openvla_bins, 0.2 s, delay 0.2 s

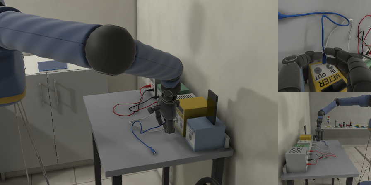R 108 137 1456, -4 61 79, -31 -76 57, 5, tips 0 -16 159, 15 8 160, -15 15 160. Camera 778, 0 -91 -41

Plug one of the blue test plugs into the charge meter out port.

132 129 130 128 126 129 0 128 128 128 128 128 128 128 128 128
